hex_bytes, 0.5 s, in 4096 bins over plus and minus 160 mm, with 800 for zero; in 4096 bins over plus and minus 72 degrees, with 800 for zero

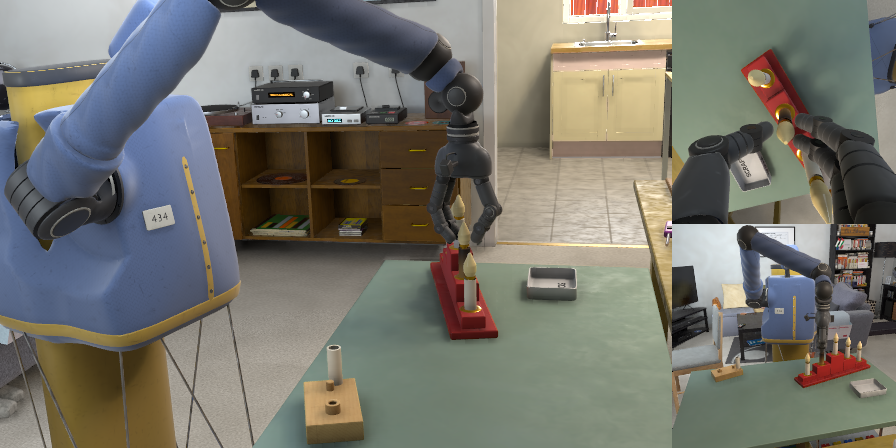R 223 447 1555, 0 100 0, -80 0 59, 26, tips 0 -25 176, 15 23 178, -15 24 178. Camera 615, -1 26 97, 100 6 0

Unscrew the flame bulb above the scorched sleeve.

81780A7FC8037FEE37D30800800800800800800800800800
